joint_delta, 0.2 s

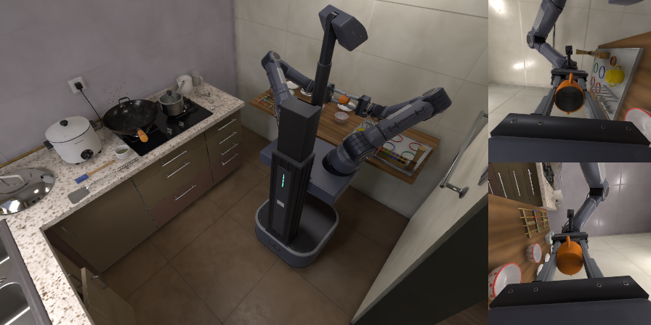R joints 21 46 28 113 70 54 -59, 420 41 941, 0 100 -2, 0 2 100, 49. L joints 49 48 45 110 44 59 -43, 422 70 940, 0 -100 0, 0 0 -100, 54. Torso joints 421. Base. Camera -914 -439 1782, 49 50 -72, 69 -73 -3

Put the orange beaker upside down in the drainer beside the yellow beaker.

R500500500500500501501494 L500496500500498500502520 B500500500
